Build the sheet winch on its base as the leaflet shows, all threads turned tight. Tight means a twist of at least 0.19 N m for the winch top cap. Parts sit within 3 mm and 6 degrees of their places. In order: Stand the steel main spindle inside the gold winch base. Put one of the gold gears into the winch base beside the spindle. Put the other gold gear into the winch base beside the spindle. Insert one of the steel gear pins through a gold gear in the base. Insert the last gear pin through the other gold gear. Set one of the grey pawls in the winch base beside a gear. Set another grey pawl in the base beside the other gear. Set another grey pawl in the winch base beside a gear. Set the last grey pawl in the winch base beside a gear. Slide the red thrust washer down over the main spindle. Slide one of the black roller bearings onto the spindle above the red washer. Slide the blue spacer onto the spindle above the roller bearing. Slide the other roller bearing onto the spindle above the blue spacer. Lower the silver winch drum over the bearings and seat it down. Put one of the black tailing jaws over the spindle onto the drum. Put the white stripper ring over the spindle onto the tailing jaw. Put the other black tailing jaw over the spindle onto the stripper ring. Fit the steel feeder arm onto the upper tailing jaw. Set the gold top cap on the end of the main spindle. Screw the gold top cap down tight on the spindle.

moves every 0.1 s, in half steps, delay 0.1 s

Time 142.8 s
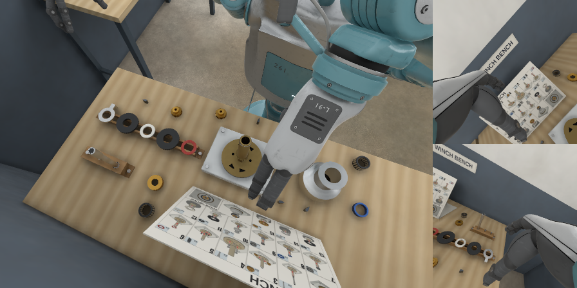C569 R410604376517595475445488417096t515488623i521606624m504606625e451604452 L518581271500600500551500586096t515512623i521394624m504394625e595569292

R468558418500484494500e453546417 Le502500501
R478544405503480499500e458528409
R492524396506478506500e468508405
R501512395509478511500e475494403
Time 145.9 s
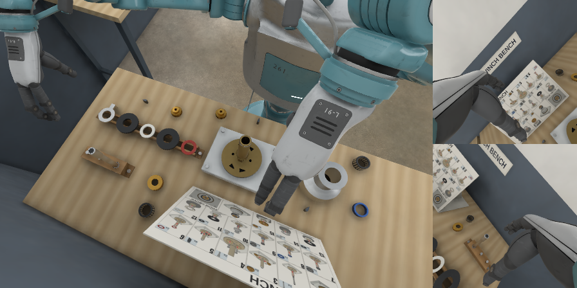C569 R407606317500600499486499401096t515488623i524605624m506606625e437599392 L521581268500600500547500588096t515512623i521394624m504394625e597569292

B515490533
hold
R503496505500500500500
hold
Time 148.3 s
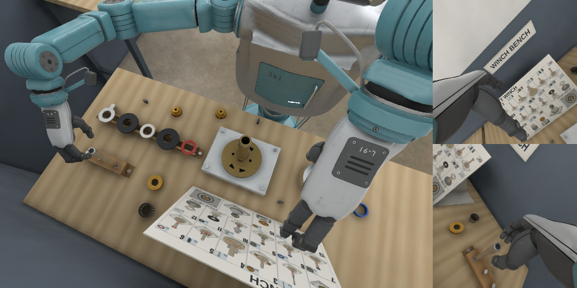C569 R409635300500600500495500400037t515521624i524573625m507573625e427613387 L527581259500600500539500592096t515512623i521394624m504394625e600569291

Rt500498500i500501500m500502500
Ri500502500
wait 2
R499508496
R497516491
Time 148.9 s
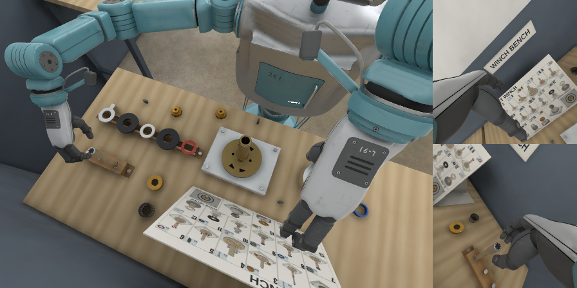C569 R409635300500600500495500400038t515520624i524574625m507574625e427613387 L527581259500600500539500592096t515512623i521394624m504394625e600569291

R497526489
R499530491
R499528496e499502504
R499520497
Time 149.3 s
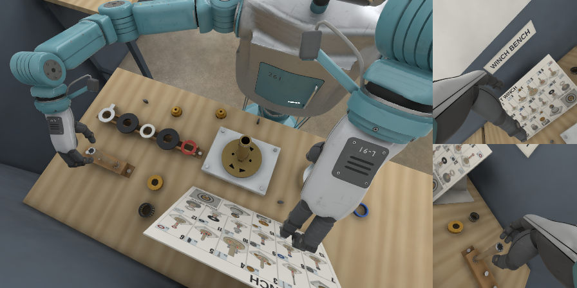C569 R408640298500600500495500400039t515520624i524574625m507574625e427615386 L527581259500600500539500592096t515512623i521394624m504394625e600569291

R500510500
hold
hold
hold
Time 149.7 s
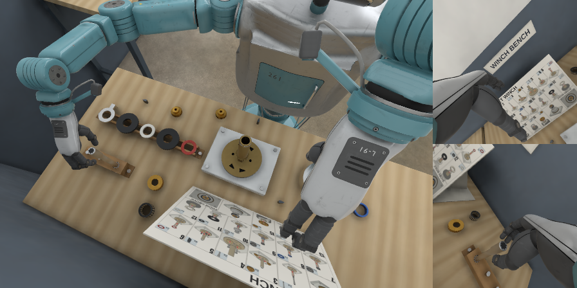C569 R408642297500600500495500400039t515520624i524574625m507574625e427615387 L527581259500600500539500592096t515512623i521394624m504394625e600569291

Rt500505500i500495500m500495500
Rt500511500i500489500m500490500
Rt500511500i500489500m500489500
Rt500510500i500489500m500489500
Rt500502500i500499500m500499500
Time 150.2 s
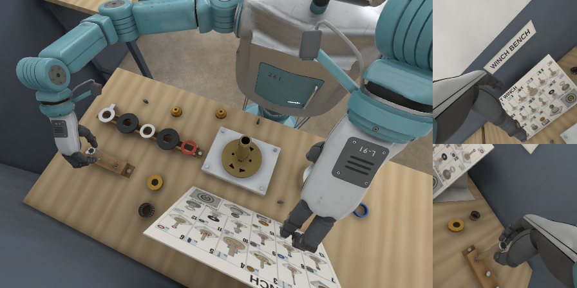C569 R408642297500600500495500400026t515527624i524567625m507567625e427615387 L527581259500600500539500592096t515512623i521394624m504394625e600569291

Rt501508497i499496498m500497498
Rt502517494i498492497m499495497
Rt502520492i498489496m499492496
Rt502518493
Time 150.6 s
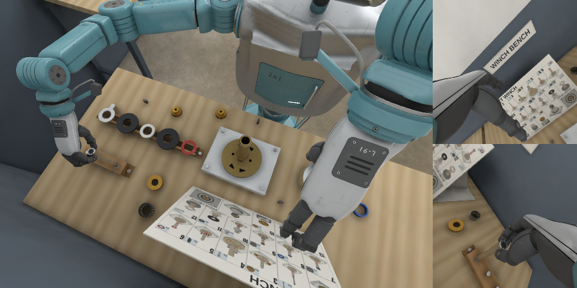C569 R408642297500600500495500400014t515533623i524563625m506561624e427615387 L527581259500600500539500592096t515512623i521394624m504394625e600569291

Rt502515495m500494498
Rt501511497i499490497m500496499
hold
hold
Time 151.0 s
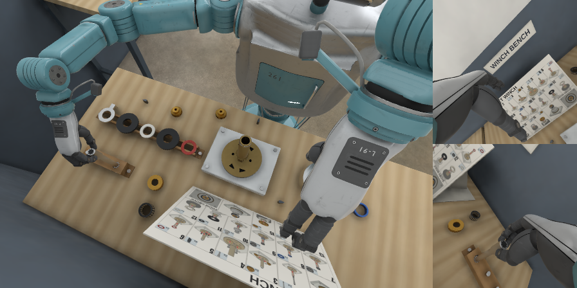C569 R408642297500600500495500400013t515533623i524563625m506560624e427615387 L527581259500600500539500592096t515512623i521394624m504394625e600569291

Rt502513496m500495498
hold
hold
hold
hold
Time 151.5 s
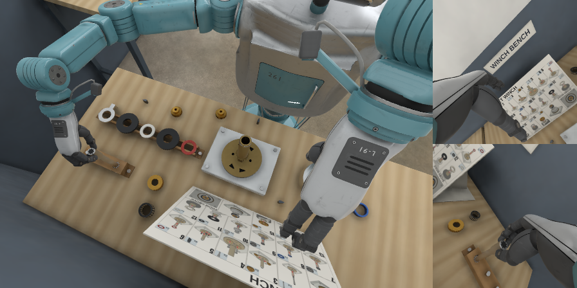C569 R408642297500600500495500400013t515533623i524562625m506560624e427615387 L527581259500600500539500592096t515512623i521394624m504394625e600569291

hold
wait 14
R500482500
R500464500
R500442500t503515496i498490497
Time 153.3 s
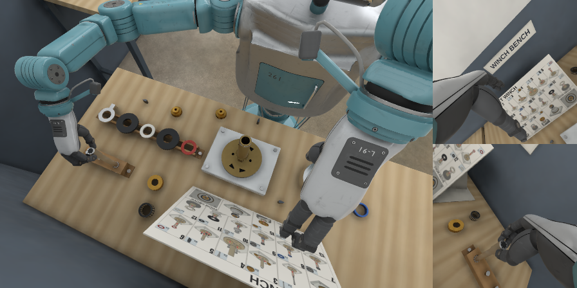C569 R408640297500600500495500400013t515533623i524562625m506560624e427615387 L526582259500600500539500592096t515512623i521394624m504394625e600569291

R504434501t503517494i498488496m500494498
R516442507t503519494i497487496m500493498
R530460518t503520492i497486495m500492497
R552478534t503520493
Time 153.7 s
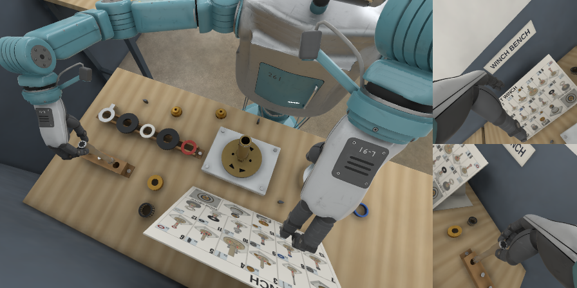C569 R410629299500600500495500400013t515533624i524562625m506560624e428611384 L527581259500600500539500592096t515512623i521394624m504394625e600569291

R574490545498502499500
R590496552
R597498557498502499500
R598498559
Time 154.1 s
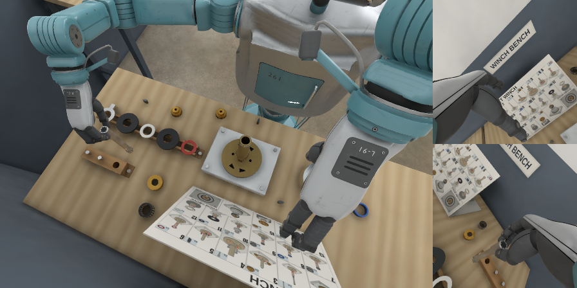C569 R424627307500600499494499400013t515533624i524562625m506559624e427611395 L526581259500600500539500592096t515512623i521394624m504394625e600569291

R597498559498502499500
R590498552
R579500547501502498500
R560498534501502498500
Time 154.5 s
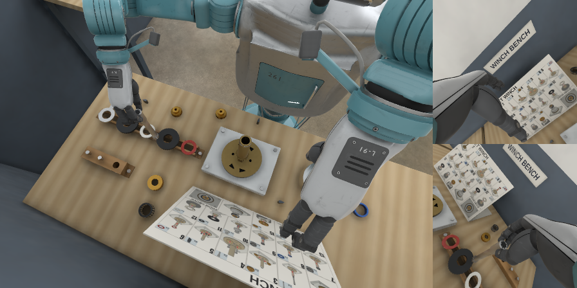C569 R445627320499600497492497400013t515533624i524562625m506559624e427612406 L527581259500600500539500592096t515512623i521394624m504394625e600569291

R539498523
R520498511
hold
hold
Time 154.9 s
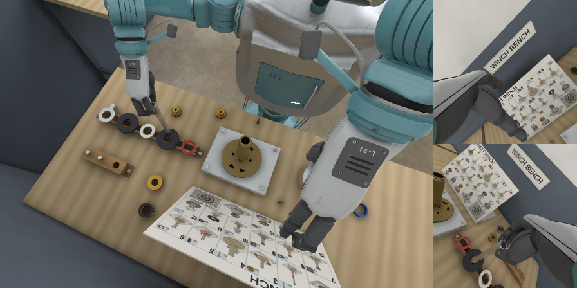C569 R453627324499600497492497400013t515533624i524562625m506559624e428612409 L527581259500600500539500592096t515512623i521394624m504394625e600569291

hold
R499494502e499492504 L502496501
R499484502e501486503 L501486503e493500496
R501468503498500499500e502480501 L501472504e487498494
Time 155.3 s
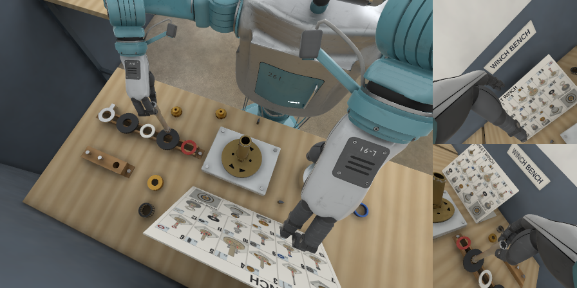C569 R453627324500600498492498400013t515533624i524562625m506559624e428611409 L527581259500600500539500592096t515512623i521394624m504394625e600568291

R501458503e503470499 L501460504e485486499
R501448503e502464494 L501448503498500499500e485474506
R502440501e502460488 L501440503e482468511
R500444500e503460490 L500444500e483466513
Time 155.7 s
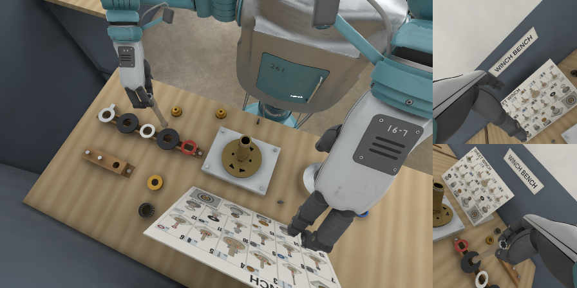C569 R453619325500600497492497400013t515533624i524562625m506559624e428605409 L527573260500600500539500592096t515512623i521394624m504394625e597565291

R500448500e504460493 L501452498e487466513
R500456500e503464497 L500460500e492468510
R501454498e504464495 L500458500e492466510
R501452498e504462495 L500452500e490464511
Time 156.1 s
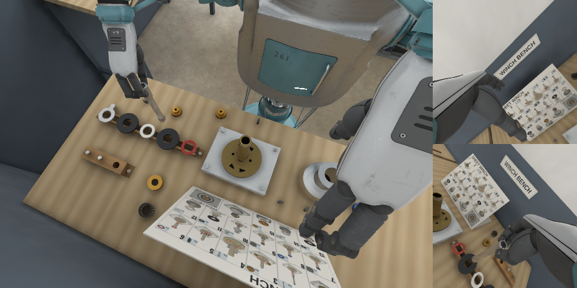C569 R453608325500600497492497400013t515533624i524562625m506559624e429597407 L527562260500600500539500592096t515512623i521394624m504394625e594558294

R500454500e503460497 L500456500e490464511
R500456500e503464497 L501458498e491466510
R500456500e504466495 L499458497e490466511
R501454498e504464493 L498458499e488464511
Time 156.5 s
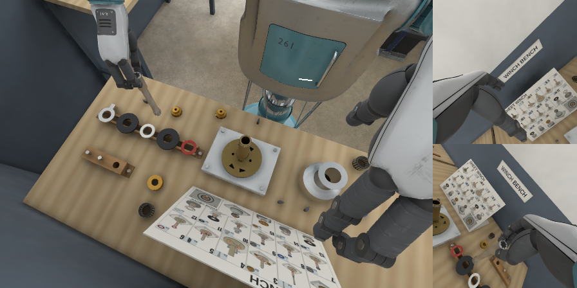C569 R453597324500600497492497400013t515533624i524562625m506559624e430589407 L527551260500600499539500592096t515512623i521394624m504394625e591550296

R500458500e504466495 L501460498e489468509
R500466500e503470497 L499468497e490474505
R499478497e503478497 L499480497502500501500e492486499
R499490497e501494496 L499494497e492500498
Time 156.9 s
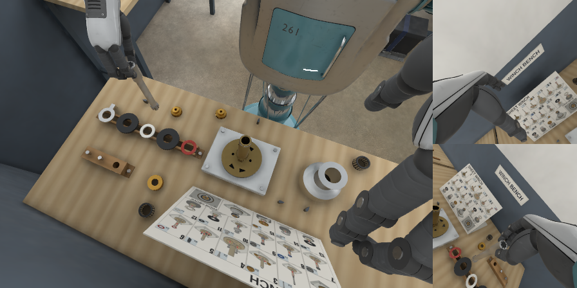C569 R453589324500600497492497400013t515533624i524562625m506559624e431582406 L527544260500600500539500592096t515512623i521394624m504394625e589543298

hold
hold
hold
hold
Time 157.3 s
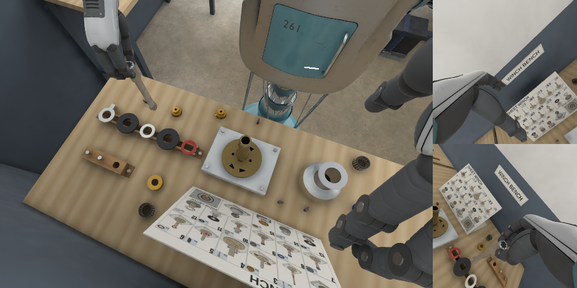C569 R452589324500600497492497400013t515533624i524562625m506559624e431582405 L526544259500600500539500592096t515512623i521394624m504394625e588544298

R516496497500496500500 L504516501499502502500
R531498489500490500500 L506540500500506506500e538532466
R553498479500482500500 L511570499503510511500e566550452
R574498474500476500500 L515594501504514514500e584562449
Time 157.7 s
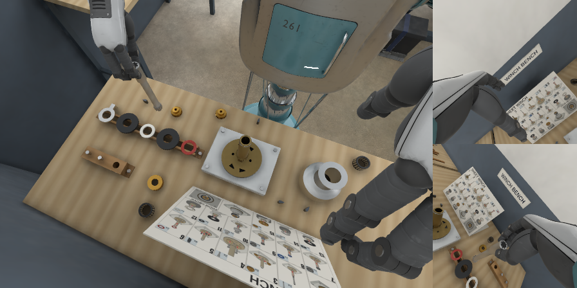C569 R455589323500600497495497400013t515533624i524562625m506559624e431582403 L527547260498600500541501591096t515512623i521394624m504394625e591547295

R588496470500470500500 L516618501505516516500e588586451
R595496466500466500500 L518630504506518519500e583604460
R600498465500464500500 L518636504508520520500
R600498465500466500500 L518636502510522520500
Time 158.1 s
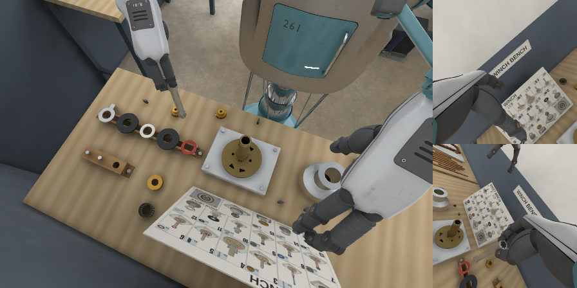C569 R475589316500600497519497402013t515533624i524562625m506559624e433584389 L530574260485599504552504585096t515512623i521394624m504394625e609564285

R600498465501466498500 L518636502510522520500
R598498465501466498500 L516634501509520518500
R597498466500466500500 L516636501509520518500
R590498468498468499500 L516636501511520518500
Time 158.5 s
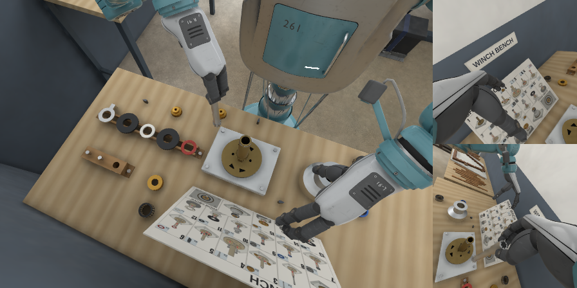C569 R494589309501600498540498408013t515533624i524562625m506559624e440584371 L533599261475596513562506578096t515512623i521394624m504394625e624589285

R576498474498474499500 L516636501511520518500
R559500479500480500500t501520493m500493497 L516632501512520516500
R538506487500486500500 L515618501510518514500
R519514494 L513602500508516513500
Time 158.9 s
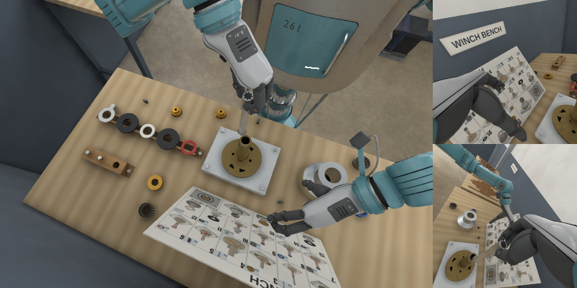C569 R511590303501600498558498419013t515533624i524562625m506559624e448584359 L536631262465590526574509567096t515512623i521394624m504394625e635607292

R507516498499498497500 L508574501505512510500
R502514501 L504548499504508506500
R499508502 L502522501
hold
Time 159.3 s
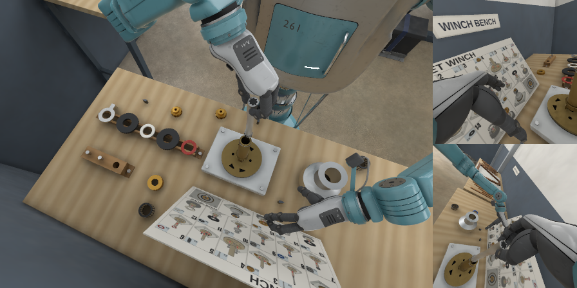C569 R513593303502600498560497420013t515533624i524562625m507560625e449586358 L537645262461586533578511562096t515512623i521394624m504394625e637614296

hold
hold
hold
R500504494499498502500
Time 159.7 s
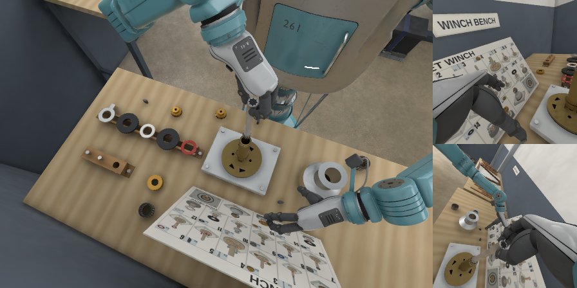C569 R513593303502600498560497420013t515533624i524562625m507560625e449587358 L538645262462586533578511562096t515512623i521394624m504394625e637615296

R501512490
R502520492499500502500
R501524498
R500528500
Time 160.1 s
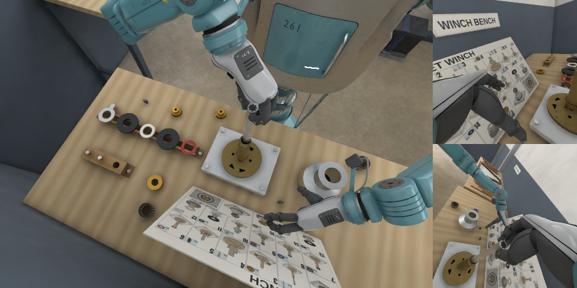C569 R513597301501600497560497420013t515533624i524562625m507560625e449588358 L538645262462586533578511562096t515512623i521394624m504394625e637615296

R500536500 L500500500
R500556500t503520493
R499574502
R499586502
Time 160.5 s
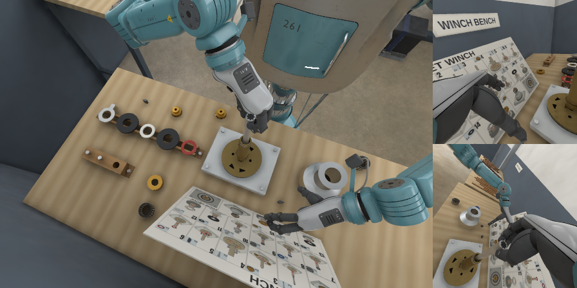C569 R513607301501600497560497420013t515533624i524562625m507560625e449593360 L538645262462586533578511562096t515512623i521394624m504394625e637615296

R500588500
R500574500
R501558503e496524518
R499544502
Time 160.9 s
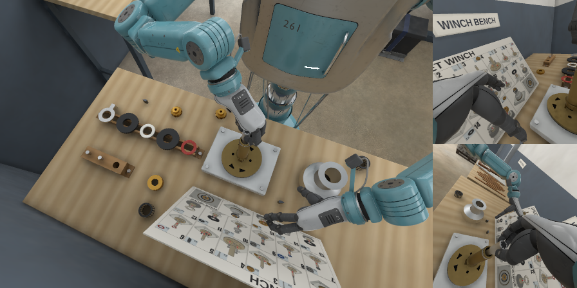C569 R513624302501600497560497420013t515533624i524562625m507560625e448603366 L538645262462586533578511562096t515512623i521394624m504394625e637615296

R500536500
R500530500
R500526500
R500514500
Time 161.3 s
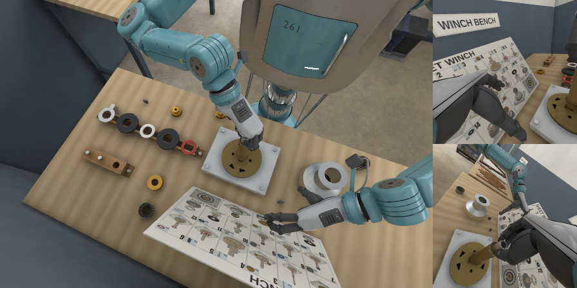C569 R513632302501600497560497420013t515533624i524562625m507560625e448607368 L538645262462586533578511562096t515512623i521394624m504394625e637615296

hold
hold
R499500502t502515495i498489496m499494497
Rt501505499i499496499m500498499
Rt500499500i500501500m500501500
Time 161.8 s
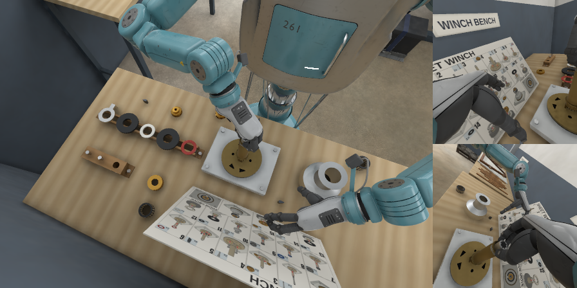C569 R513633302501600497560497420013t515533624i524562625m506560624e448608369 L538645262462586533578511562096t515512623i521394624m504394625e637615296

Rt500499500i500501500
Rt500498500i500502500m500502500
R500498500t500498500i500502500m500503500
Rt500495500i500505500m500507500
